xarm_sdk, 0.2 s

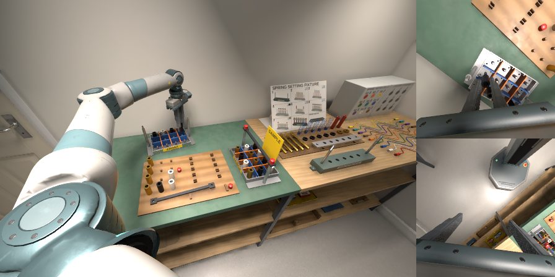R 444 -274 330, 0 0 -100, 0 100 0, 128. L 617 625 116, 0 0 -100, -99 -16 0, 23. Base. Head 37 39. Camera 124 53 603, 62 47 -63, 60 -80 0
right.set_servo_cartesian([443.6, -274.5, 329.5, -180.0, -0.1, 180.0])
right.set_gripper_position(850)
left.set_servo_cartesian([617.0, 624.6, 116.0, -180.0, 0.0, -80.5])
left.set_gripper_position(154)
base.move(0.0, 0.0, 0.0)
head.move(36.9, 38.9)

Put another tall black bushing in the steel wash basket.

right.set_servo_cartesian([443.7, -274.5, 329.4, -180.0, -0.1, 180.0])
left.set_servo_cartesian([617.3, 624.8, 105.6, -180.0, 0.0, -80.5])
left.set_gripper_position(97)
